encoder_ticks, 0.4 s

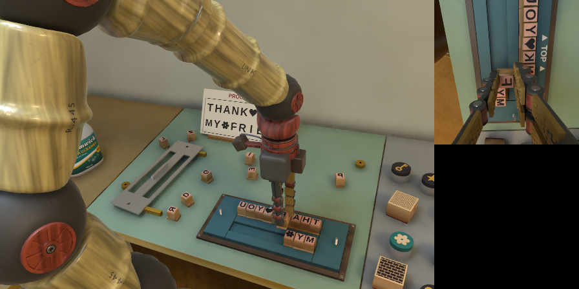R joints 36 -17 34 119 0 44 72, 322 -215 88, 0 -1 -100, 95 -32 1, 21. Torso joints 135. Base. Camera -248 -199 675, 81 14 -57, 10 -99 -11
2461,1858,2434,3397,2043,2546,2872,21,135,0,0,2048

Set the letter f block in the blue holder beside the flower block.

2453,1857,2457,3420,2044,2506,2882,19,135,0,0,2048
